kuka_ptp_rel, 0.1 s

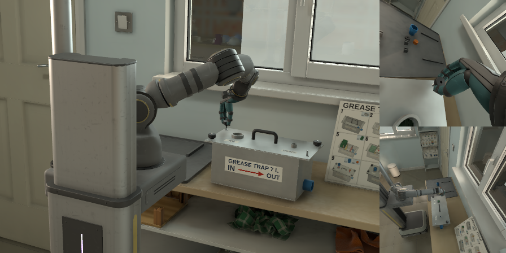R joints 65 62 69 87 -30 46 -52, 551 -79 187, 0 0 -100, 67 75 0, 19, tips 12 24 104, 18 55 105, 3 55 105. Torso joints 575. Base. Camera -1167 -706 692, 88 39 -28, 42 -91 3

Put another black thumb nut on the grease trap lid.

PTP_REL {A1 -0.08, A2 0.09, A3 0.00, A4 -0.34, A5 0.03, A6 0.23, A7 -0.13}
GRIP(4.6)
